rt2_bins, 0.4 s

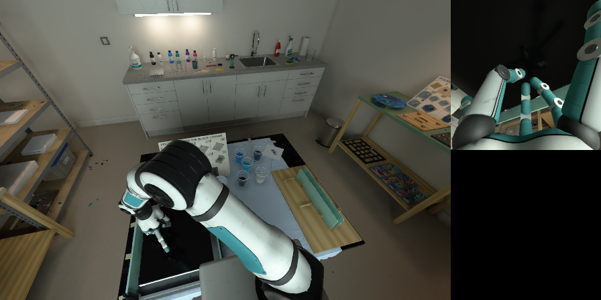R 404 389 157, 3 -12 -99, -2 99 -12, 15, tips 0 -16 146, 112 -36 129, 10 12 147, -10 13 146, -113 -37 129. Base. Camera 22 171 961, 70 -16 -70, -23 -97 0

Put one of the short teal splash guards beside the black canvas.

0 124 50 131 130 128 127 230 128 128 128 128 128 128 128 128 128 128 128 128 128 128 128 128 128 128
